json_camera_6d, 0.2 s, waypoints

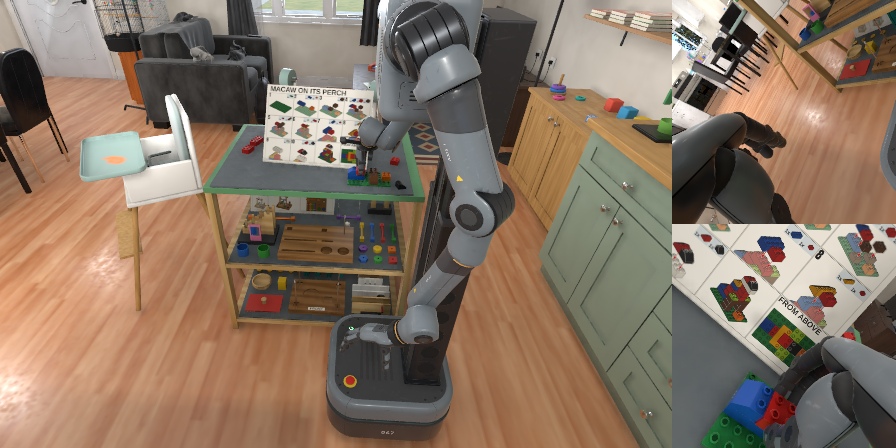R 92 -208 1418, -4 79 61, 4 -60 80, 25, tips 17 24 123, 25 66 125, 6 66 124, -14 43 56. L 86 359 1052, -22 86 46, 82 42 -39, 96, tips 17 13 122, 29 -106 123, 6 -107 125, -18 -107 121. Base. Camera 1520, 2 -81 -59
{"right": {"position": [0.092, -0.208, 1.418], "rotation": [-0.998, -0.059, 0.006, 0.040, -0.605, 0.795], "gripper": 0.025, "thumb": [0.017, 0.024, 0.123], "index": [0.025, 0.066, 0.125], "middle": [0.006, 0.066, 0.124], "ring": [-0.014, 0.043, 0.056]}, "left": {"position": [0.086, 0.359, 1.052], "rotation": [0.530, -0.289, 0.797, 0.818, 0.421, -0.392], "gripper": 0.096, "thumb": [0.017, 0.013, 0.122], "index": [0.029, -0.106, 0.123], "middle": [0.006, -0.107, 0.125], "ring": [-0.018, -0.107, 0.121]}, "base": [0.000, 0.000, 0.000]}

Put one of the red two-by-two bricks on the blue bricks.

{"right": {"position": [0.092, -0.210, 1.424], "rotation": [-0.998, -0.058, 0.007, 0.040, -0.604, 0.796], "gripper": 0.011, "thumb": [0.020, 0.055, 0.113], "index": [0.024, 0.050, 0.119], "middle": [0.006, 0.052, 0.119], "ring": [-0.013, 0.043, 0.057]}, "left": {"position": [0.085, 0.358, 1.053], "rotation": [0.533, -0.286, 0.796, 0.815, 0.426, -0.393], "gripper": 0.096, "thumb": [0.017, 0.013, 0.122], "index": [0.029, -0.106, 0.123], "middle": [0.006, -0.107, 0.125], "ring": [-0.018, -0.107, 0.121]}, "base": [-0.001, 0.000, 0.001]}
